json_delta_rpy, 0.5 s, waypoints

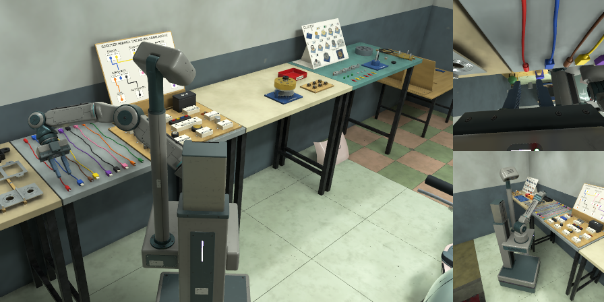R 88 535 909, -58 -49 -65, 64 -77 0, 28. Base. Camera -1247 -33 1808, 86 -2 -50, 0 -100 4

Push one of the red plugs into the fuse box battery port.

{"arm": {"position": {"x": -20.9, "y": -12.6, "z": -43.6}, "rotation": {"roll": -0.6, "pitch": 1.0, "yaw": 1.0}, "grip": 0.23}, "base": {"forward": -0.1, "left": 0.0, "turn_left": 0.0}}
